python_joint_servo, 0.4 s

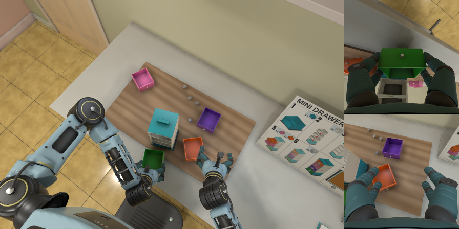R joints 14 45 -43 130 12 -69 135, 470 -132 999, 68 18 -71, 26 -97 0, 92, tips 18 -54 131, 19 54 131, -19 54 131, -19 -55 131. L joints 73 16 -124 124 34 -93 54, 313 70 902, 47 16 -87, -37 93 -3, 79, tips 19 48 132, 19 -47 132, -19 -47 132, -19 48 132. Torso joints 819. Base. Camera 250 -73 1855, 31 19 -93, 51 -86 0
right.servo_j([0.240, 0.778, -0.751, 2.267, 0.207, -1.213, 2.353])
right.gripper.move(0.092)
right.move_thumb(0.018, -0.054, 0.131)
right.move_index(0.019, 0.054, 0.131)
right.move_middle(-0.019, 0.054, 0.131)
right.move_ring(-0.019, -0.055, 0.131)
left.servo_j([1.279, 0.286, -2.158, 2.159, 0.591, -1.615, 0.948])
left.gripper.move(0.079)
left.move_thumb(0.019, 0.048, 0.132)
left.move_index(0.019, -0.047, 0.132)
left.move_middle(-0.019, -0.047, 0.132)
left.move_ring(-0.019, 0.048, 0.132)
torso.move(0.819)
base.move(0.000, 0.000, 0.000)

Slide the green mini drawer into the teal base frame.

right.servo_j([0.238, 0.779, -0.752, 2.266, 0.206, -1.210, 2.354])
right.move_index(0.019, 0.055, 0.131)
right.move_ring(-0.019, -0.054, 0.131)
left.servo_j([1.295, 0.232, -2.208, 2.083, 0.555, -1.560, 0.861])
left.gripper.move(0.064)
left.move_thumb(0.019, 0.033, 0.132)
left.move_index(0.019, -0.025, 0.131)
left.move_middle(-0.019, -0.023, 0.130)
left.move_ring(-0.019, 0.025, 0.131)
